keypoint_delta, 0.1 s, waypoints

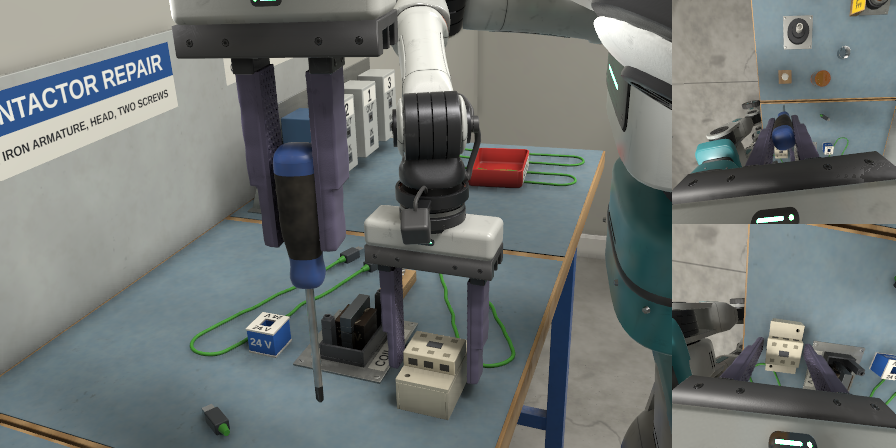R 73 442 634, 0 100 0, -91 0 42, 75. L -36 192 441, 0 100 0, -95 -1 31, 29. Base. Camera 478, -3 40 92, 100 7 0

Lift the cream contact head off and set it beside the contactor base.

R500483500500500500500500500 L500500500528500492473500509 B500500500
